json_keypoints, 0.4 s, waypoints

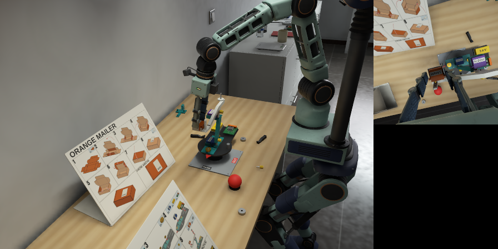R 411 302 258, 15 0 -99, 0 -100 1, 51. Base. Camera -34 1288 865, 39 -77 -50, -90 -43 -4
{"arm": {"points": [393.2, 302.9, 376.8, 411.3, 337.8, 258.0, 411.6, 266.8, 258.4]}, "base": [0.0, 0.0, 0.000]}

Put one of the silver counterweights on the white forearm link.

{"arm": {"points": [390.3, 301.5, 395.0, 408.4, 336.4, 276.2, 408.6, 265.4, 276.6]}}
